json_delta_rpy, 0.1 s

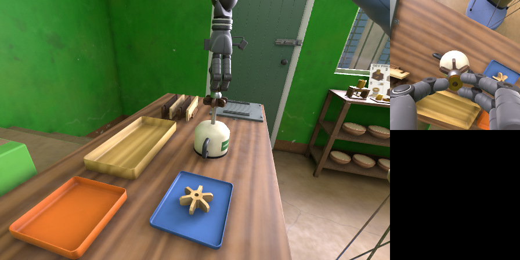R 748 -78 241, -1 1 -100, -46 89 1, 19, tips 0 -23 158, 15 20 160, -15 17 160. Camera 584 529 394, 32 -84 -45, -92 -38 5

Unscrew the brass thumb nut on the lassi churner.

{"arm": {"position": {"x": 0.2, "y": -0.6, "z": 0.0}, "rotation": {"roll": -0.1, "pitch": -0.2, "yaw": 10.9}, "grip": 0.03}}
